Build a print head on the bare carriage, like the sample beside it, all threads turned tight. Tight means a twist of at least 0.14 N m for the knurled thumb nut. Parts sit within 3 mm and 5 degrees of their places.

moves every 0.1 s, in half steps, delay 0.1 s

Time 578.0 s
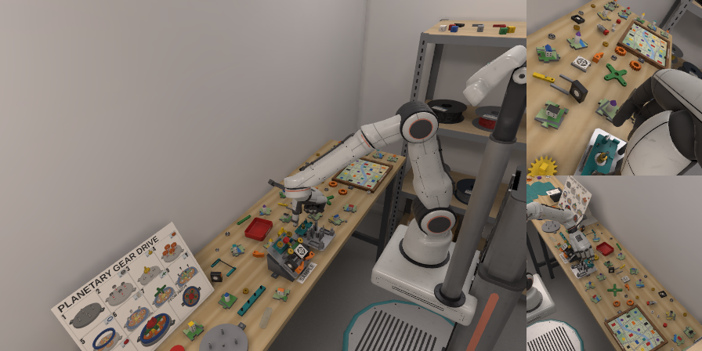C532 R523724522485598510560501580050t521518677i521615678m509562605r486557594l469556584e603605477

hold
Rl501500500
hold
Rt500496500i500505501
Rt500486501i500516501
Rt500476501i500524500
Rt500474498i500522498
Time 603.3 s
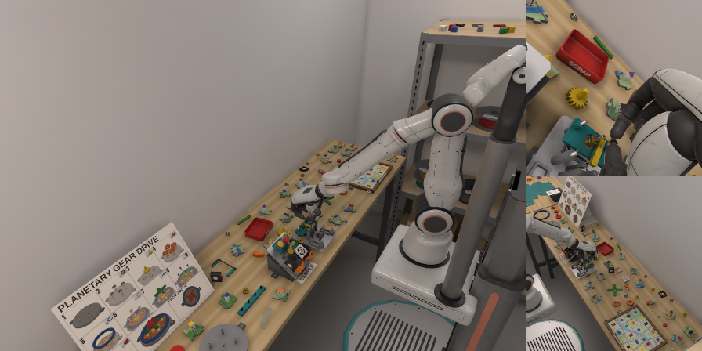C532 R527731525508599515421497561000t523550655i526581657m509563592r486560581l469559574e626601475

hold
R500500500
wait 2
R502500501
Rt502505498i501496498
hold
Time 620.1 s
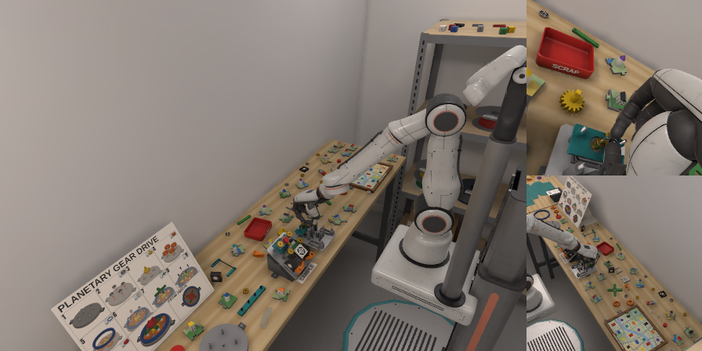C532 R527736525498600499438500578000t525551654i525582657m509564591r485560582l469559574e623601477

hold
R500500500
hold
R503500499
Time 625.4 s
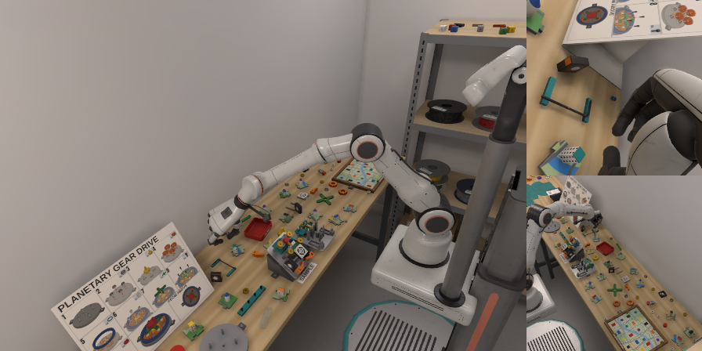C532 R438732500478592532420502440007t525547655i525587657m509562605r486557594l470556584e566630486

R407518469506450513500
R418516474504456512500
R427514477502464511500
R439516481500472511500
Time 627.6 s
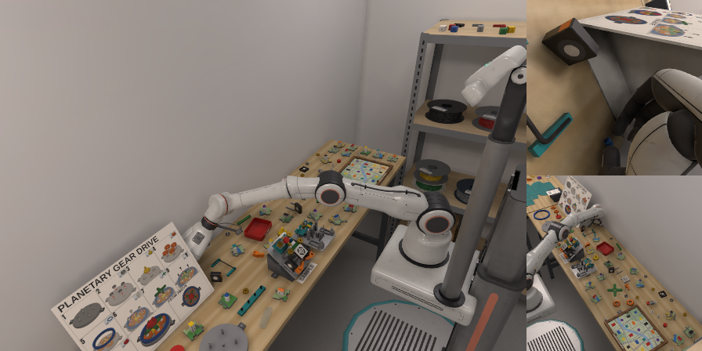C532 R407749488456587522455500410006t524547655i525586656m509562605r486557594l470556584e546668489

R504504501i500501500
hold
hold
R504502501t500503500i500498501
R504500501t500505500i500496501
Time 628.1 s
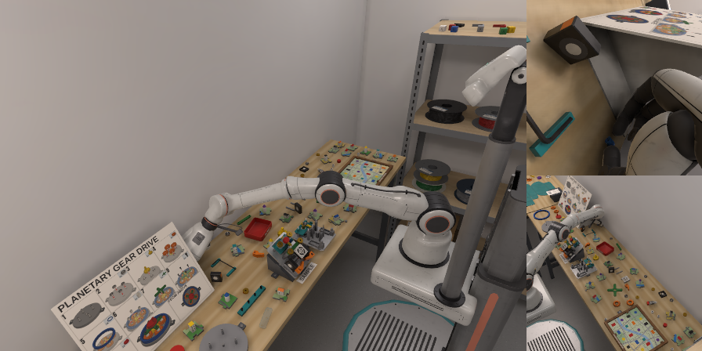C532 R407749488455587522455500411006t524547654i525587656m509562605r486557594l470556584e546668489

hold
Rt500503500i501495500
Rt500503500i501495500
Ri501495500
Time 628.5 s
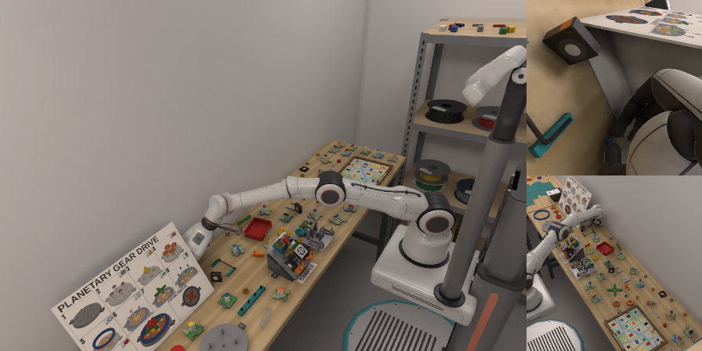C532 R407748488455587522455500410000t524552655i526582657m509562605r486557594l470556584e546668489

R508498501500502500500t500503500i500495500
R515494499t500503500i500495500
R524492498500504500500t500499500i500499500
R531494497500506500500t500501499i500498499m500500499r500500499
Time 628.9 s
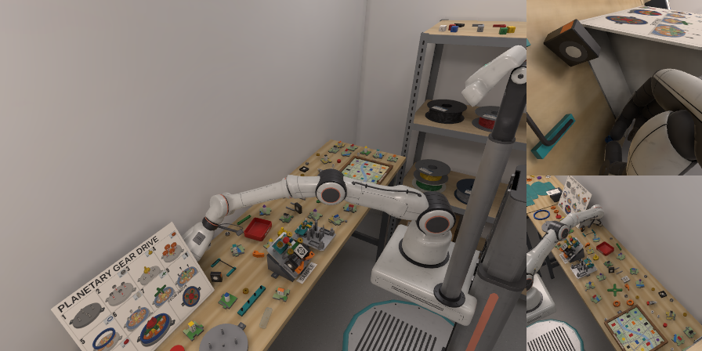C532 R409748488456587522454500411000t524554655i526578657m509562605r486557594l470556584e548662488

R536496494500506500500t501502498i501497498m500500495r500500496l501500496
R536498494500506500500t501504498i501496498
R529500496500506500500m500500495r500500496l501501496
R520502497m500500496r500500496l501501496
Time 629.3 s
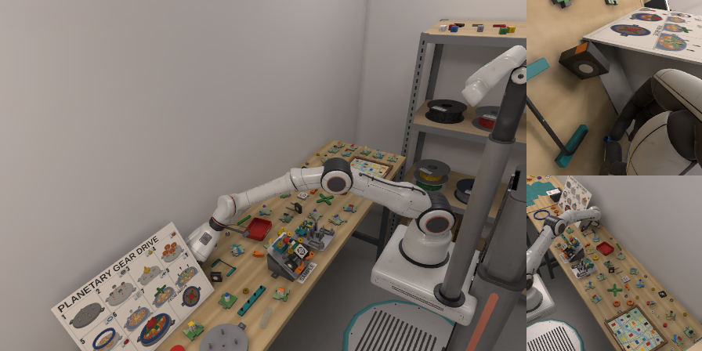C532 R416748487457587525450499414000t525554654i526578657m509562600r486557590l470556581e552651487

R513504499m500500496r500500496
Rm500500496r500501496l500501497
Rm500500496r500501496l500501497
R502500501
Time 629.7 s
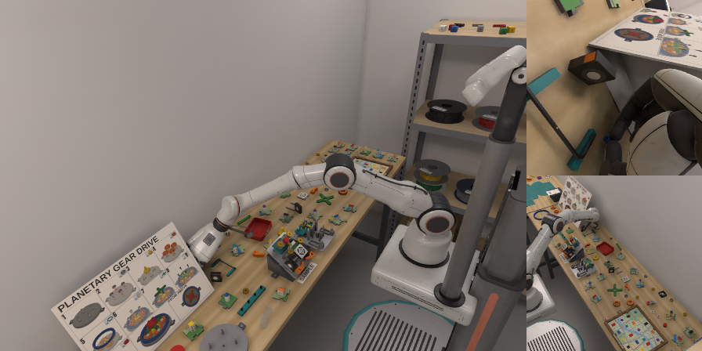C532 R417748487457587525449499414000t524554654i527577656m509562595r486557586l470557577e552650487

Rt500503499i500498499
Rt500501500i500499500m500500501r500500501l500500501
R502496501t500499500i500501500m500500502r500500502
R502482501500502500500t500498500i500502500
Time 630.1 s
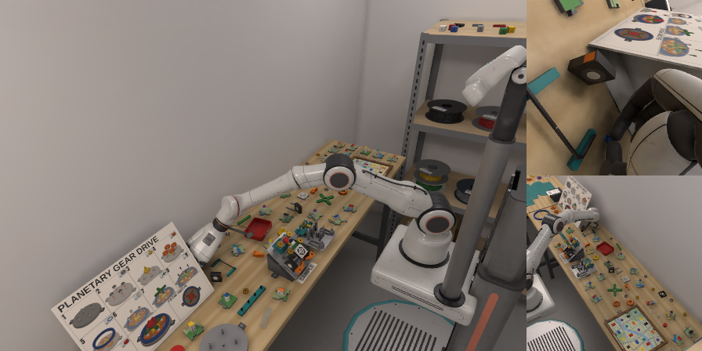C532 R417748487457587525449500414000t524554654i526577656m509562594r486557584l470558576e552650487

R504470501500508500500t500497500i500502500
R509468505498522495500t500495500i499506500m500500503r500500502l500499502
R515478512493538491500t501493500i499509500m500498505r500501504
R517484513491544490500m499499507r500500506l500499502
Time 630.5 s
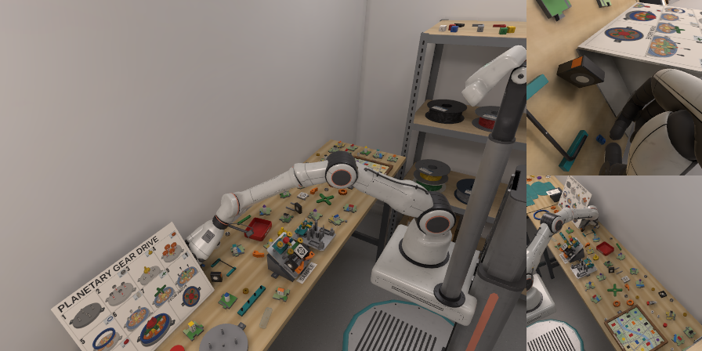C532 R419744488463588528439500421001t524550654i526582656m509562597r486557586l469557577e555645485

R515484512491544490500t500497500i499504500m499500506r499501505l500500502
R513482511491544490500m500500503r500500503l500500502
R511484511490544492500m500501503r500500503l501500502
R507488505491542495500l501500502
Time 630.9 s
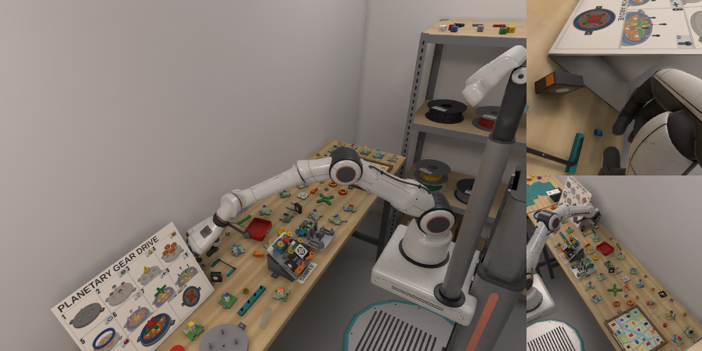C532 R422741491480593530416499446008t524545654i525588656m509561603r486558592l469557580e556642482

R503490503491542495500l500500502
R499490502489544496500l500500502
R496492499489546496500m500500501l500500502
R495494496489548496500
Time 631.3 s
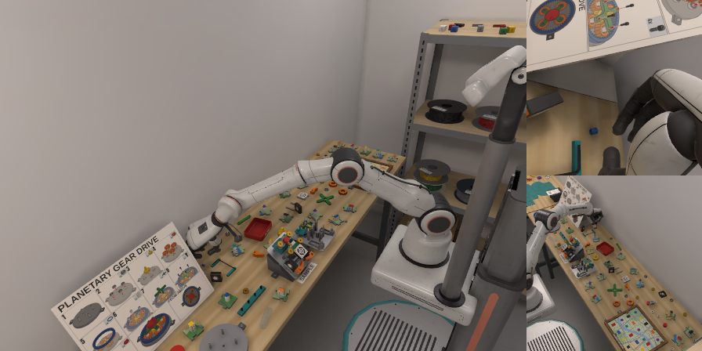C532 R423740491493597525403499476008t524545655i525588656m509562605r486557594l469556582e556643480

R493492495487552500500l501499501
R493490495485558501500l501499501
R493490495484562503500
R497492497483562504500l500500501
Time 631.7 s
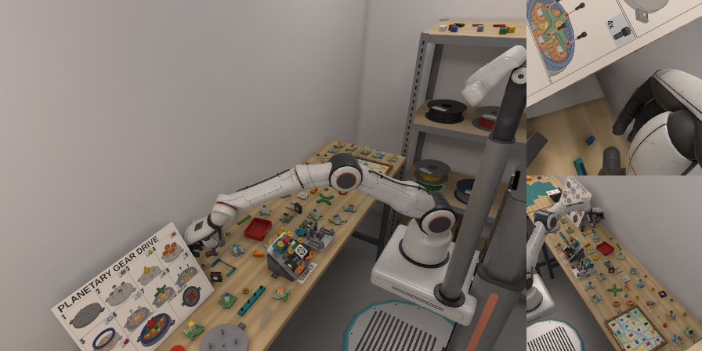C532 R422739489502599513402500518008t524545655i525588656m509561605r486557594l470556584e553647476

R501492498485560507500
R504492501486558508500
R504494501493536506500
R504496501499514502500
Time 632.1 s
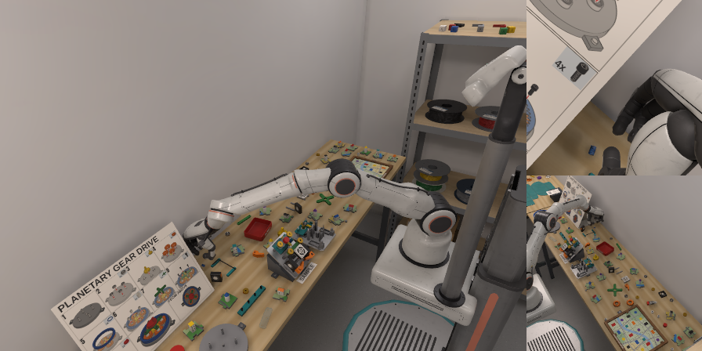C532 R421738488500600500418500557008t524545655i525588656m509561605r486557594l470556585e552648474

hold
hold
R501512492500494500500
R501528485500490500500
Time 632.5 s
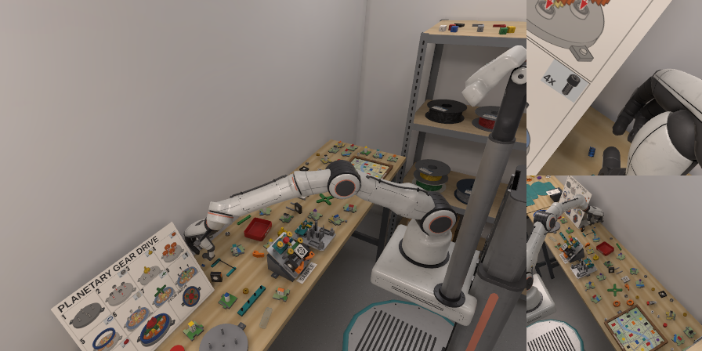C532 R421738488500600500419500559008t524545655i525588656m509561605r486557594l470556585e552649473

R499538487500488500500
R495538490500488500500
R498532493500492500500
R501522498
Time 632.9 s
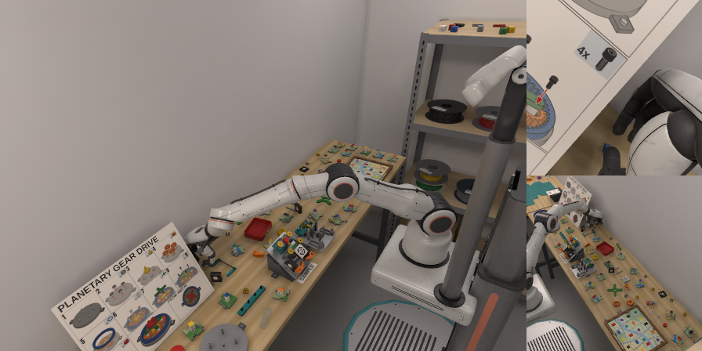C532 R420747485501600500415500552008t524545655i525588656m509561605r486557594l470556585e550653473

hold
R504500501
hold
hold
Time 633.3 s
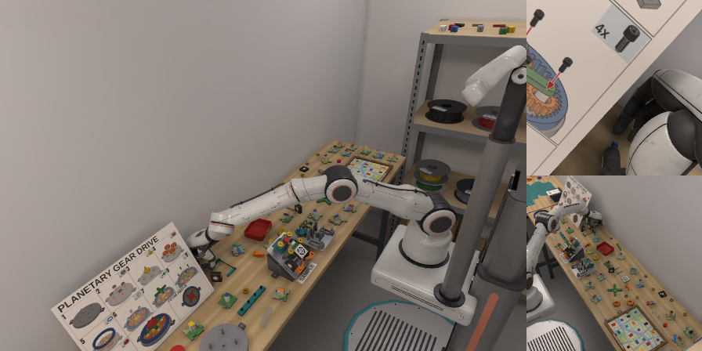C532 R420749485500600500414500551008t524545655i525588656m509561605r486557594l470556585e550653473

Rt500503500i500497500
Rt500505500i501495500
hold
Rt500503500i501495500
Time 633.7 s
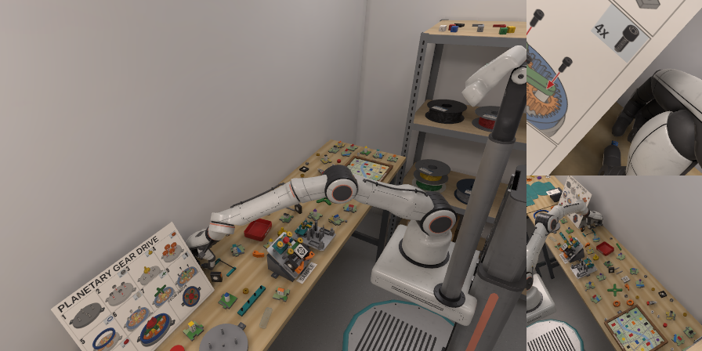C532 R420749485500600500414500551002t524549654i526584657m509562605r486557594l470556585e550653473

Rt500502500i500495500
Rt500502500i500495500
Rt500503500i500495500
Rt500501499i500498499m500500499r500500499l501500499
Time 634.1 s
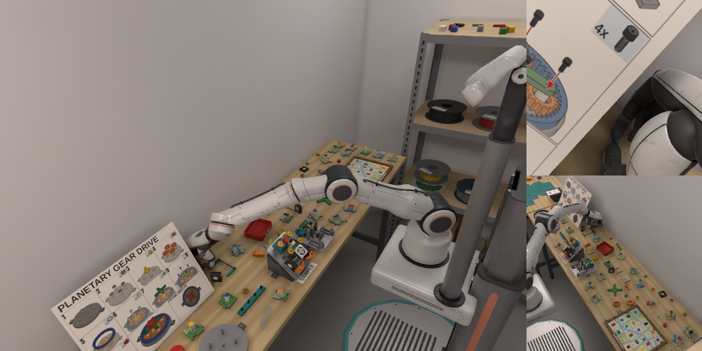C532 R420749485500600500414500551000t524551655i526581658m509562605r486557594l470556585e550653473

Rt501503498i501497497m500500496r500500496l501500496
Rm500499495
Rt501505498i501495498m500500495r500500496l501500496
Rm500500495r500500496l501501496
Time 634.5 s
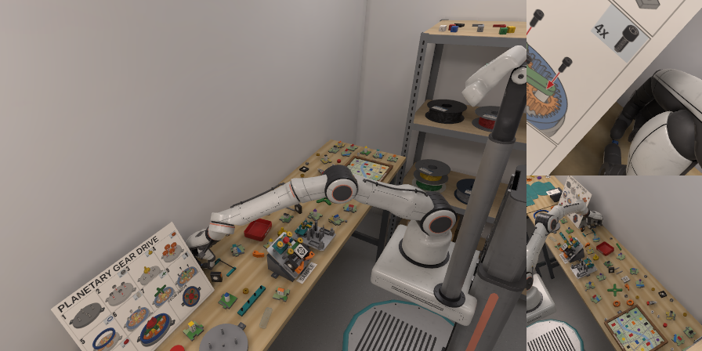C532 R420749485500600500414500551000t525550655i526581657m509561600r486557590l470556581e550653473

hold
R502492501t500505498m500500496r500501496l500501497
R502484501m500500496r499501496l500501497
R502476501
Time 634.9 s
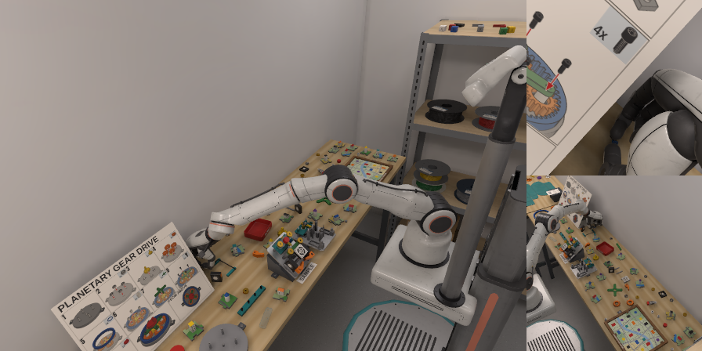C532 R420748485500600500414500551000t524550655i526580657m509562595r486558585l470557576e550652473

R504472500m500501497r499501497l500501498
R504470500
R503472499
R502482501m500501499r500502499
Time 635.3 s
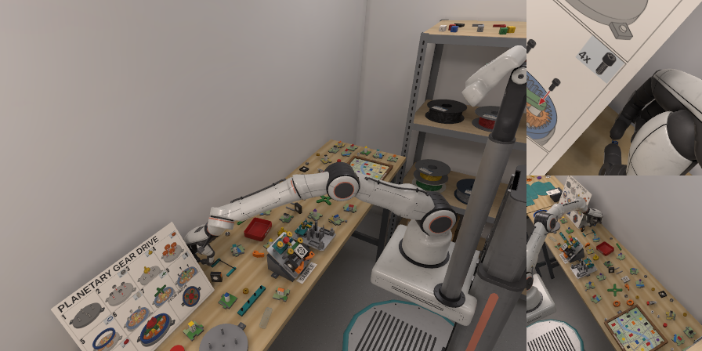C532 R420742485500600500414500551000t524550655i526580657m509563592r486558582l469558574e551650473

hold
hold
hold
R525484507500498500500
R550472514500494500500
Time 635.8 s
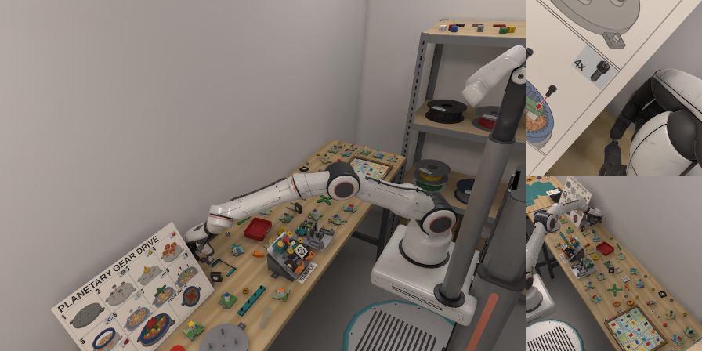C532 R420741485500600500414500551000t524550655i526580657m509563591r486560582l469558574e553647474

R573462521499488502500
R589466525500480500500
R599468531498474499500
R604470535499470497500
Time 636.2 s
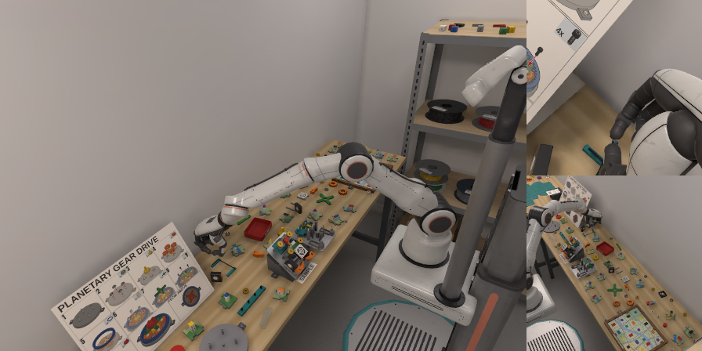C532 R437734490499600501409499541000t524550655i526580657m509563591r486560582l469558574e568627477

R600474535499470497500
R587478530499472497500
R579482528499474497500
R574484525499476497500
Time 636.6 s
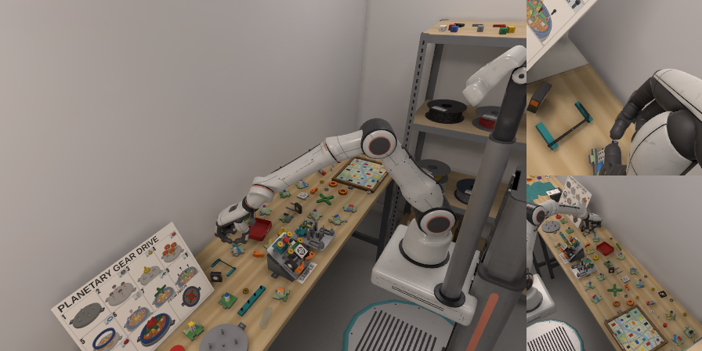C532 R457729497499600501402498520000t524550655i526580657m509563591r486560582l469558574e583615482

R571484527497478497500
R569484526497476497500
R569486526499474497500
R573488527498474499500
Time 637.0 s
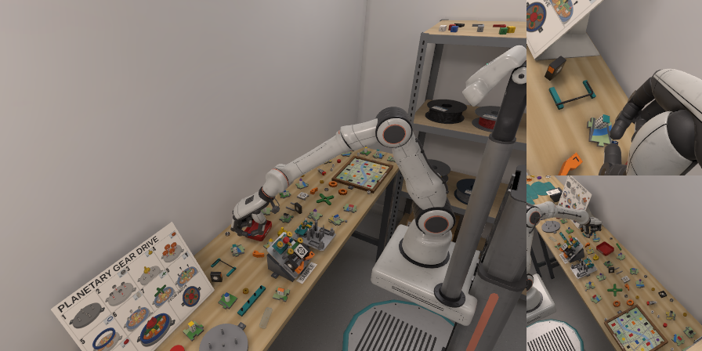C532 R473726503499600501400499502000t524550655i526580657m509563591r486560582l469558574e594610484

R577488529498472499500
R585488534499468497500
R597488538499464497500
R603490539496462499500
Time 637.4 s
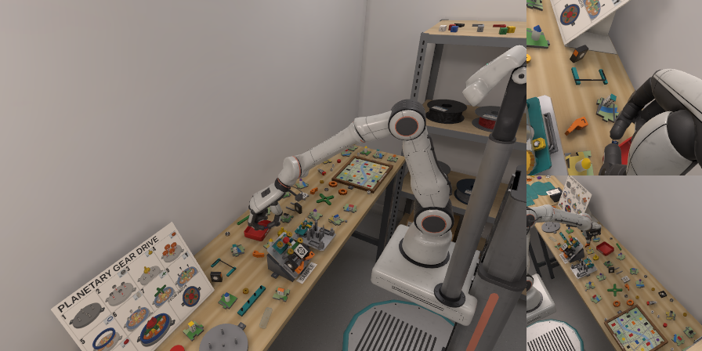C532 R490724510499600502402499480000t524550655i526580657m509563591r486560582l469558574e605606486

R607492538497458497500
R609498539499456497500
R609504539499456497500
R604518537497456497500
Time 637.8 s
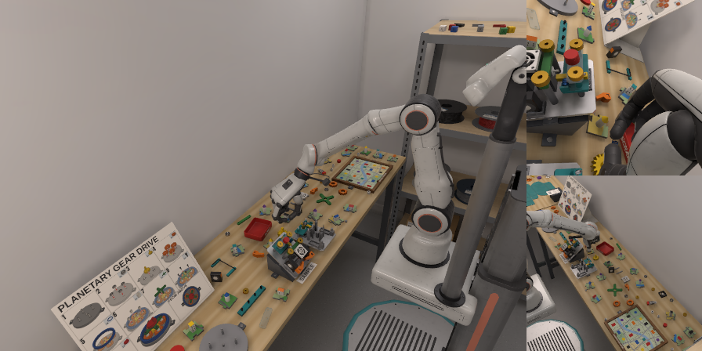C532 R514724518498600502413499451000t524550655i526580657m509563591r486560582l469558574e613604488

R591530532498458495500
R563542521498466495500
R534546511500478496500
R513534505500488496500
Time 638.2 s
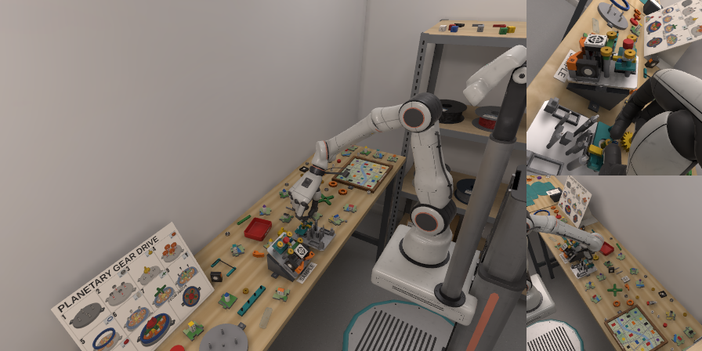C532 R531731524498600500430499429000t524550655i526580657m509563591r486560582l469558574e610606494

hold
R502500501501498498500
hold
hold
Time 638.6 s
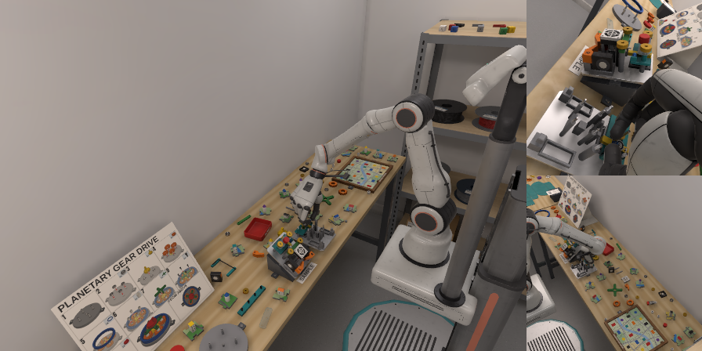C532 R532734524499600501433500426000t524550655i526580657m509563591r486560582l469558574e609606495

hold
R500498500
hold
R500500500
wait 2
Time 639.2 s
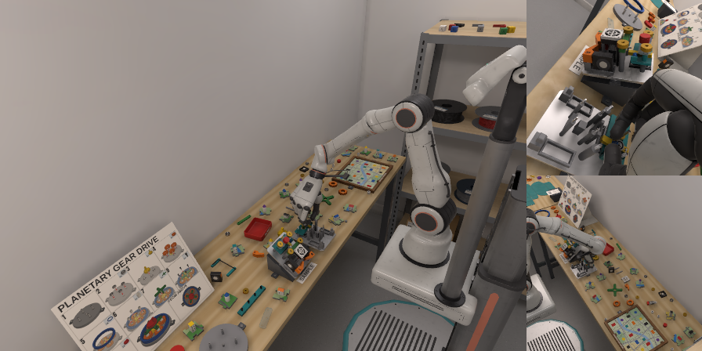C532 R532734524500600501433500426000t524550655i526580657m509563591r486560582l469558574e609607495

R502504501
R504508501
R504506501
hold
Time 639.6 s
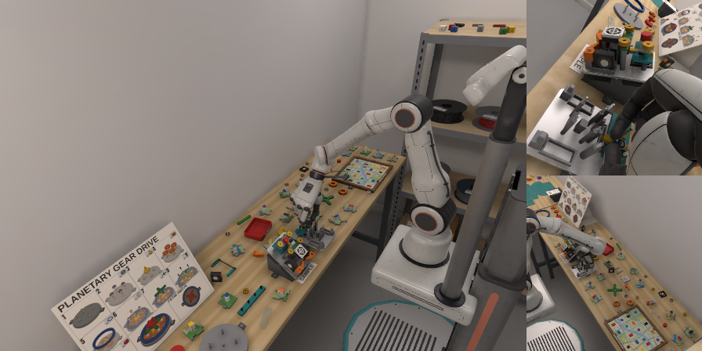C532 R532736524499600500433500426000t524550655i526580657m509563591r486560582l469558574e608607496

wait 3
R503500499
R503502499
R503504499
R502506501
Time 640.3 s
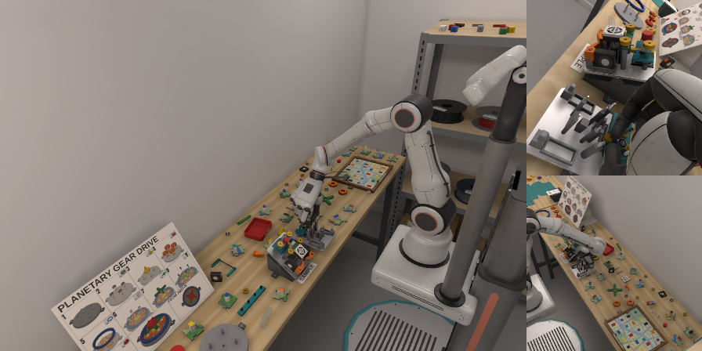C532 R532736524499600501433500426000t524550655i526580657m509563591r486560582l469558574e608607496

R502506501
R503506499
R503504499
hold
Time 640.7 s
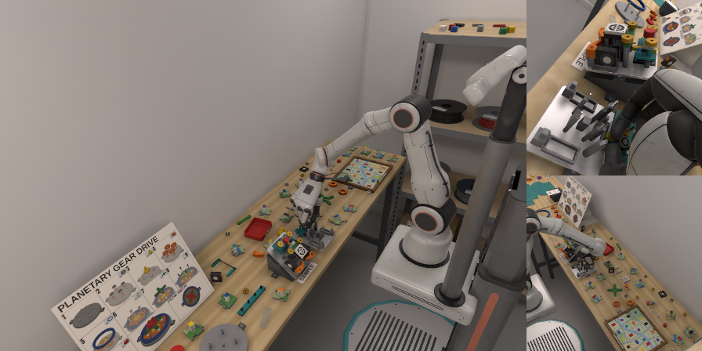C532 R532738524499600501433500426000t524550655i526580657m509563591r486560582l469558574e607607497

hold
Rt501503499i500497499
Rt500501500i500499500
Rt500499500i500501500
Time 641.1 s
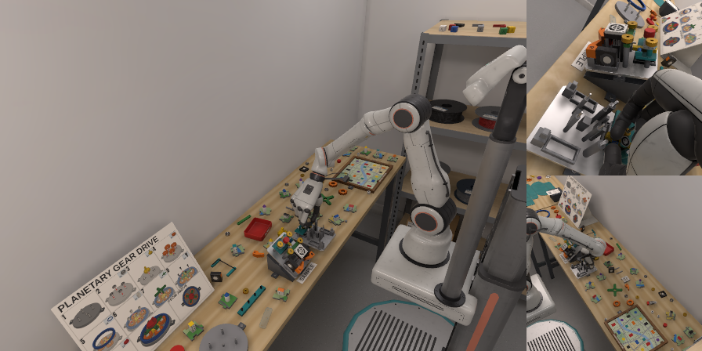C532 R532738524499600501433500426000t524550655i526580657m509563591r486560582l469558574e607607497

R503492499t500498500i500502500
R503482499
R500472500t500499500i500502500m500499502r500499502l500499502
R500468500t500502500m500499507r500500504l500500504
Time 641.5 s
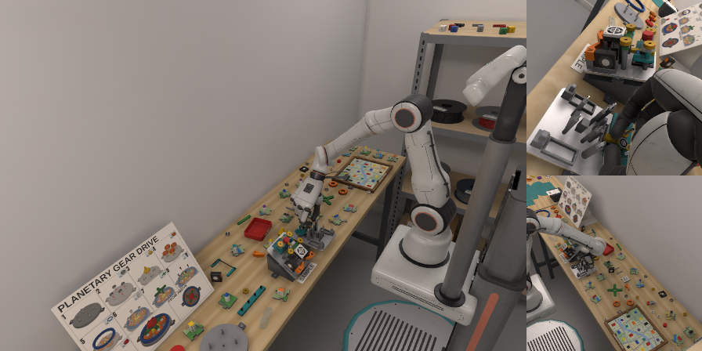C532 R532734524499600501433500426003t524548655i526582657m509563592r486560582l469558575e609607495

R502468501m500500509r500499505l500499505
R503476499m500500509r500500505l500500504
R502488501m500500507r500500504
Rr500500503l500500502
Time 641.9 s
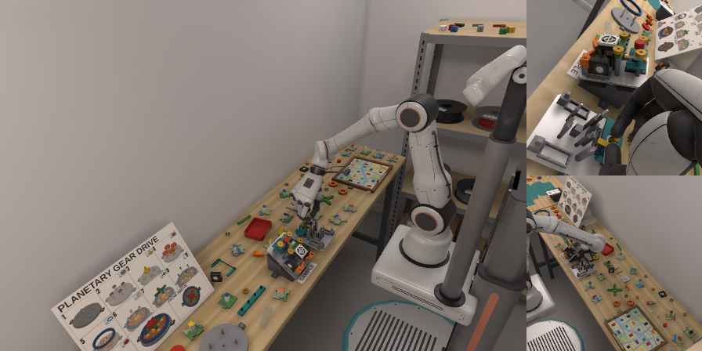C532 R532729524499600501433500426001t524551655i526583657m509562603r486559589l469558580e611605493

Rr500500503l500500502
hold
Rm499500501r500499502l501500502
R501496498r500499502l501499501
R502474501l501499501
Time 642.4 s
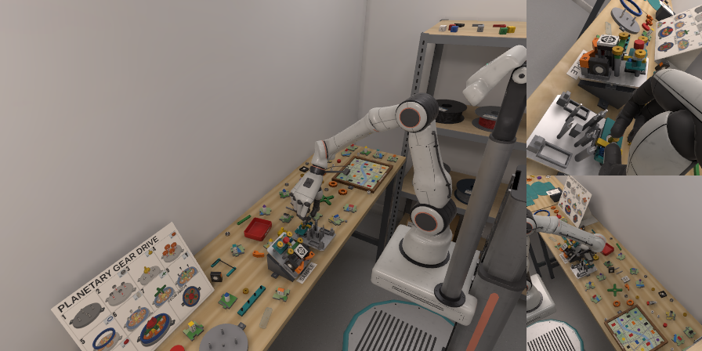C532 R532729524499600501433500426001t524551655i526583657m509562605r486558592l469557583e611605493

R501444503r500499501l501499501
R503414503r500499501
R502394501l501499501
R501402498l500499501
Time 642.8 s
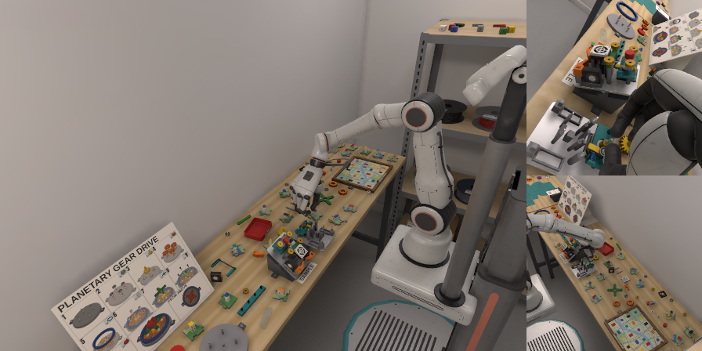C532 R532715525499600501433500426001t524551655i526583657m508562605r486557594l470556584e617603487

R499426497
R501460498
hold
R500498500
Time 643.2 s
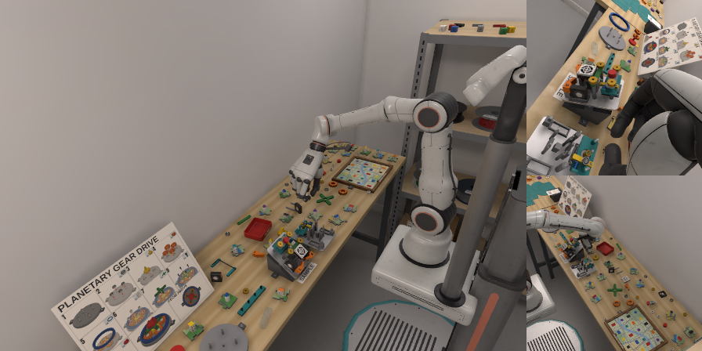C532 R532702524499600501433500426001t524551655i526583657m508562605r486557594l470555585e620602484

hold
hold
B499504500
B498513500
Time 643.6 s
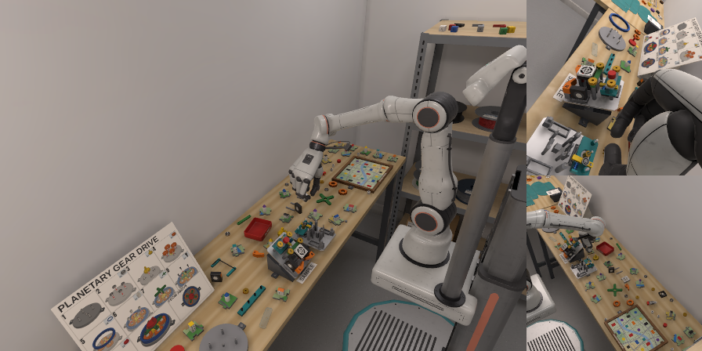C532 R532702524499600501433500426001t524551655i526583657m508562605r486557594l470555585e620602484

B497523500
B495532500
B493541500
B492549500
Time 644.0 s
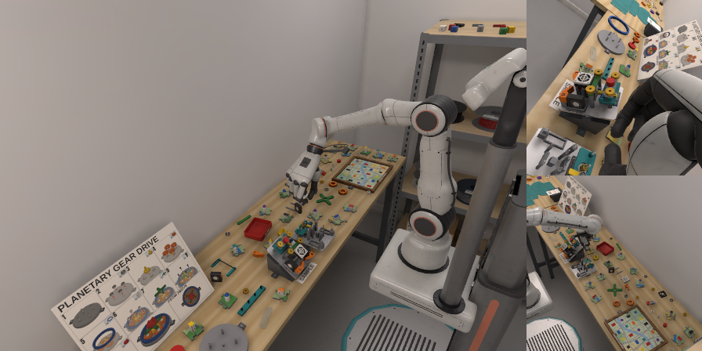C532 R526702515499600500433500426001t524551655i526583657m508562605r486557594l470555585e613602472

B492555500
B491559500
B490563499
R503498499 B490565499
